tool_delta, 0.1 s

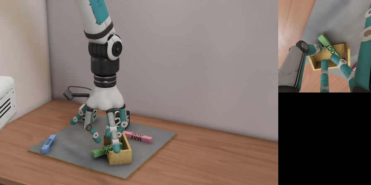R -90 547 1155, -2 100 -2, 80 3 59, 28, tips 0 -22 147, 111 -36 131, 13 18 147, -13 18 147, -113 -36 129. Base. Camera 618, 0 34 94, 100 -1 0

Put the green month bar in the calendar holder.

R501503500499502538499t500500500i501500499m500500500r500500500l501500501 B500500500
